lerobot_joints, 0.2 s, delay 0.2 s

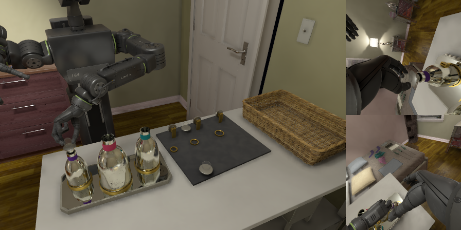R joints 152 80 -120 136 -99 80 -38, 443 -268 376, 55 57 -61, 44 -82 -37, 81, tips 13 -10 103, 18 89 104, 3 90 105, -11 90 102, -24 88 86. L joints 92 8 -94 81 94 -37 -50, 543 -169 203, 52 -20 -83, 34 94 -2, 19, tips 12 -24 104, 20 -56 105, 5 -55 105, -8 -36 47, -18 -35 43. Torso joints 704. Base. Camera 1203 -150 673, -73 41 -55, 49 87 0
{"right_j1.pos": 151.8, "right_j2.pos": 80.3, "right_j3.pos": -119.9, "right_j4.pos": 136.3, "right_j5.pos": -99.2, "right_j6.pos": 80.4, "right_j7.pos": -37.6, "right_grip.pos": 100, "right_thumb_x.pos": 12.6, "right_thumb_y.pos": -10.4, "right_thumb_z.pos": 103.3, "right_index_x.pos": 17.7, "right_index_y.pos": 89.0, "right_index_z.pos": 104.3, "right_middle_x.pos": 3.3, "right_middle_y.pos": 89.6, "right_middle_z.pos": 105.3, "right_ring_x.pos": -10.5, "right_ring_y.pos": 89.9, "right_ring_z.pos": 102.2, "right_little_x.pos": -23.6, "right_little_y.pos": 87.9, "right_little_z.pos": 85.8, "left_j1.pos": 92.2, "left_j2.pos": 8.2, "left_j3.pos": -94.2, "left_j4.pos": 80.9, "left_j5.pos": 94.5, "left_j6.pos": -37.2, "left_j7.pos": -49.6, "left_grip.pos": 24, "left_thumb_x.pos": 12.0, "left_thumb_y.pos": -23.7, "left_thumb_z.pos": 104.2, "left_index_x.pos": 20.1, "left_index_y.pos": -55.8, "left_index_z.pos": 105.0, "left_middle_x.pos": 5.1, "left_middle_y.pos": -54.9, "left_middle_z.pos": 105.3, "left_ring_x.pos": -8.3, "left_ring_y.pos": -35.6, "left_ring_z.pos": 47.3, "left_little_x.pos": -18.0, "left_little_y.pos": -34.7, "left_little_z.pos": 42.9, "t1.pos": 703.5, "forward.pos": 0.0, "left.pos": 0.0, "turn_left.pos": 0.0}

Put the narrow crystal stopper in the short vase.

{"right_j1.pos": 151.8, "right_j2.pos": 80.4, "right_j3.pos": -119.9, "right_j4.pos": 136.3, "right_j5.pos": -99.2, "right_j6.pos": 80.4, "right_j7.pos": -37.6, "right_grip.pos": 100, "right_thumb_x.pos": 12.5, "right_thumb_y.pos": -10.3, "right_thumb_z.pos": 103.3, "right_index_x.pos": 17.8, "right_index_y.pos": 89.0, "right_index_z.pos": 104.3, "right_middle_x.pos": 3.3, "right_middle_y.pos": 89.6, "right_middle_z.pos": 105.3, "right_ring_x.pos": -10.6, "right_ring_y.pos": 89.9, "right_ring_z.pos": 102.2, "right_little_x.pos": -23.6, "right_little_y.pos": 87.8, "right_little_z.pos": 85.8, "left_j1.pos": 89.6, "left_j2.pos": 7.9, "left_j3.pos": -94.0, "left_j4.pos": 79.6, "left_j5.pos": 95.0, "left_j6.pos": -36.6, "left_j7.pos": -51.4, "left_grip.pos": 5, "left_thumb_x.pos": 13.4, "left_thumb_y.pos": -37.7, "left_thumb_z.pos": 100.2, "left_index_x.pos": 19.0, "left_index_y.pos": -48.9, "left_index_z.pos": 103.1, "left_middle_x.pos": 4.9, "left_middle_y.pos": -47.3, "left_middle_z.pos": 102.4, "left_ring_x.pos": -8.5, "left_ring_y.pos": -35.0, "left_ring_z.pos": 47.0, "left_little_x.pos": -17.5, "left_little_y.pos": -34.0, "left_little_z.pos": 43.5, "t1.pos": 703.5, "forward.pos": 0.1, "left.pos": 0.0, "turn_left.pos": 0.0}
